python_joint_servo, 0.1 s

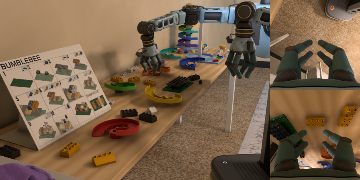R joints 93 12 -105 52 -79 92 -92, 562 -135 81, -17 -13 -98, 64 -77 -1, 41, tips 19 -29 131, 19 28 131, -19 29 131, -19 -28 131. L joints 102 103 -86 131 -81 104 -136, 308 391 190, -1 0 -100, -97 -26 1, 13, tips 18 15 131, 19 -14 131, -19 -14 131, -19 14 131. Torso joints 572. Base. Camera 774 1525 492, -7 -95 -30, -100 7 0
right.servo_j([1.616, 0.218, -1.841, 0.899, -1.374, 1.612, -1.607])
right.gripper.move(0.041)
right.move_thumb(0.019, -0.029, 0.131)
right.move_index(0.019, 0.028, 0.131)
right.move_middle(-0.019, 0.029, 0.131)
right.move_ring(-0.019, -0.028, 0.131)
left.servo_j([1.780, 1.795, -1.496, 2.292, -1.418, 1.818, -2.366])
left.gripper.move(0.013)
left.move_thumb(0.018, 0.015, 0.131)
left.move_index(0.019, -0.014, 0.131)
left.move_middle(-0.019, -0.014, 0.131)
left.move_ring(-0.019, 0.014, 0.131)
torso.move(0.572)
base.move(0.000, 0.000, 0.000)

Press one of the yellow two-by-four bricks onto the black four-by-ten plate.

right.servo_j([1.610, 0.221, -1.842, 0.905, -1.378, 1.600, -1.609])
left.move_thumb(0.018, 0.015, 0.132)
left.move_index(0.019, -0.014, 0.130)
left.move_ring(-0.019, 0.015, 0.132)
